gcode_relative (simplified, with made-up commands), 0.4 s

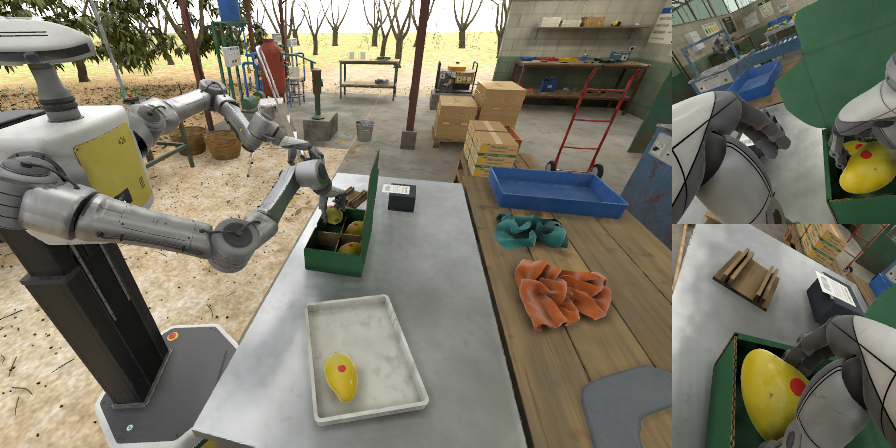R 677 198 95, 0 0 -100, 69 73 -1, 62, tips 12 11 134, 26 90 135, 7 87 135, -11 47 60. L 595 309 220, 27 -24 -93, -96 -8 -26, 75, tips 11 -6 134, 26 -97 136, 7 -96 135, -11 -44 71. Base. Camera 650 -758 679, 3 84 -55, 100 -5 -1

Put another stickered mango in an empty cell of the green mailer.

T1 G91 G1 X0.7 Y0.2 Z-52.8 A0.1 B-0.2 C0.0 S47.0
T2 G91 G1 X0.0 Y0.0 Z0.0 A0.0 B0.0 C0.0 S74.8
